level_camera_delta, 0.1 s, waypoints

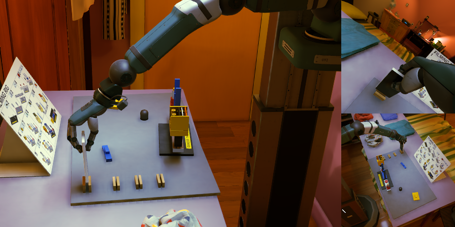R -217 731 1187, 2 99 -13, -99 0 -16, 3, tips 15 39 124, 24 57 125, 7 57 125. Base. Camera 885, 2 46 89, 100 -4 0

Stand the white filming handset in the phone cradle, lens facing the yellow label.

R500501497500501500497t502515494i498494498m499493497 B489500500
